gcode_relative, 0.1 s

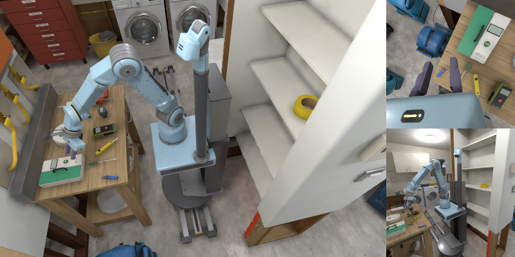R 535 140 241, 47 36 -80, 59 -81 -2, 36. Camera 87 787 1074, -11 -61 -79, -98 22 -3

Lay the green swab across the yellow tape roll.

G91 G1 X0.4 Y-4.9 Z-8.8 A0.3 B-0.4 C-3.0 S36.0
